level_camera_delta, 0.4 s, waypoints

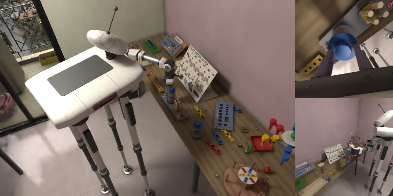R 64 1174 1271, 1 100 1, -11 1 -99, 44. Base. Camera 1334, -7 70 71, 100 10 0

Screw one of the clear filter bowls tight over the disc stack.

R500500500499396499500
